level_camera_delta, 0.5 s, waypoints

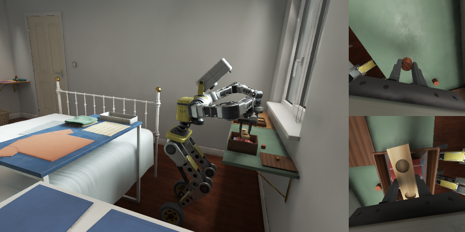R 488 408 1210, -1 100 0, -98 0 21, 43. L 645 395 1470, 0 100 0, 57 0 -82, 27. Base. Camera 1287, 1 26 97, 100 -6 0

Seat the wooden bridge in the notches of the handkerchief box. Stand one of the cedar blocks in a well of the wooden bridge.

R507508517501516500487 L500500500500500500491
